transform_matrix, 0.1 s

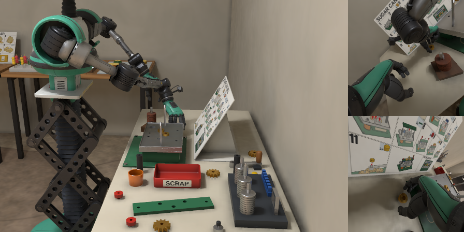R 470 56 28, -7 -3 -100, 65 -76 -2, 50, tips 15 14 124, 24 79 125, 6 79 125, -10 40 66, -22 39 60. L 360 236 125, 0 -1 -100, -98 21 0, 38, tips 15 -20 124, 24 -73 125, 6 -73 125, -10 -40 66, -21 -40 59. Base. Camera 478 -1682 692, -1 95 -33, 100 1 0
right matrix: 0.754 0.652 -0.072 0.470 0.652 -0.757 -0.031 0.056 -0.075 -0.024 -0.997 0.028; gripper: 0.050; thumb: 0.015 0.014 0.124; index: 0.024 0.079 0.125; middle: 0.006 0.079 0.125; ring: -0.010 0.040 0.066; little: -0.022 0.039 0.060
left matrix: -0.211 -0.978 0.001 0.360 -0.978 0.211 -0.008 0.236 0.008 -0.002 -1.000 0.125; gripper: 0.038; thumb: 0.015 -0.020 0.124; index: 0.024 -0.073 0.125; middle: 0.006 -0.073 0.125; ring: -0.010 -0.040 0.066; little: -0.021 -0.040 0.059
base: 0.000 0.000 0.000

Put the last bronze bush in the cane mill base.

right matrix: 0.754 0.652 -0.073 0.470 0.652 -0.758 -0.031 0.056 -0.075 -0.024 -0.997 0.050; index: 0.024 0.078 0.125; little: -0.021 0.039 0.060
left matrix: -0.211 -0.978 0.001 0.360 -0.978 0.211 -0.008 0.236 0.008 -0.002 -1.000 0.126; index: 0.024 -0.074 0.125
